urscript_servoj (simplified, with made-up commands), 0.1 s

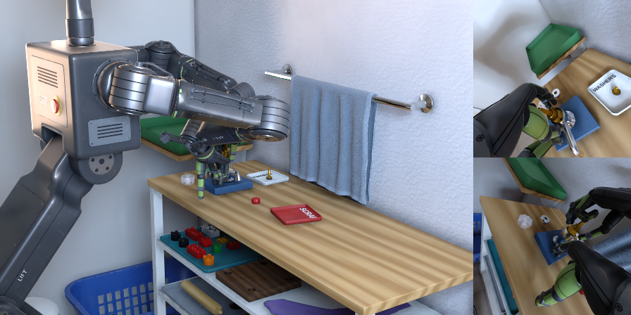R joints 75 27 -110 120 -158 64 -96, 389 6 34, 6 4 -100, 86 50 7, 92, tips 15 -7 124, 24 101 125, 6 101 125, -10 40 66, -21 39 60. L joints 89 3 -107 77 78 -108 156, 487 59 105, 0 1 -100, -12 -99 -1, 39, tips 15 -20 124, 24 -74 126, 6 -74 125, -10 -41 64, -22 -40 58. Torso joints 383. Base. Camera -691 -1605 681, 57 78 -28, 81 -59 0
right: servoj([1.3082, 0.4695, -1.9186, 2.0921, -2.7656, 1.1200, -1.6679])
right: rq_move(9)
right: set_thumb([0.015, -0.007, 0.124])
right: set_index([0.024, 0.101, 0.125])
right: set_middle([0.006, 0.101, 0.125])
right: set_ring([-0.010, 0.040, 0.066])
right: set_little([-0.021, 0.039, 0.060])
left: servoj([1.5577, 0.0599, -1.8599, 1.3437, 1.3655, -1.8891, 2.7245])
left: rq_move(151)
left: set_thumb([0.015, -0.020, 0.124])
left: set_index([0.024, -0.074, 0.126])
left: set_middle([0.006, -0.074, 0.125])
left: set_ring([-0.010, -0.041, 0.064])
left: set_little([-0.022, -0.040, 0.058])
set_torso([0.383])
set_base([0.000, 0.000, 0.0000])

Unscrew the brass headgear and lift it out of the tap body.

right: servoj([1.3087, 0.4657, -1.9228, 2.0793, -2.7367, 1.1129, -1.6766])
right: rq_move(13)
right: set_middle([0.006, 0.097, 0.126])
left: servoj([1.6157, 0.1387, -1.9228, 1.5705, 1.2169, -1.7490, 2.4914])
left: set_index([0.023, -0.075, 0.125])
left: set_ring([-0.010, -0.041, 0.065])
set_base([0.000, 0.000, 0.0003])
